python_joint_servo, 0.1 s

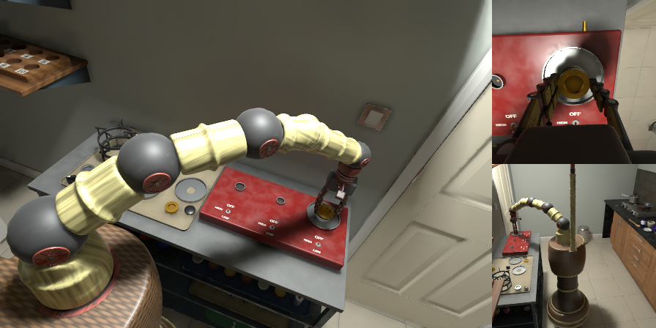R joints 47 59 15 45 0 61 -45, 579 -596 112, 0 -1 -100, -4 -100 1, 58. Torso joints 304. Base. Camera -166 -377 912, 72 11 -68, 28 -95 14
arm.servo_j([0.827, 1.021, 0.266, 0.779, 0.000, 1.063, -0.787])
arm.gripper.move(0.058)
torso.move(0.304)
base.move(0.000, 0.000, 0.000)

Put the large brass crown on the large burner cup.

arm.servo_j([0.827, 1.026, 0.270, 0.779, 0.000, 1.054, -0.787])
arm.gripper.move(0.049)
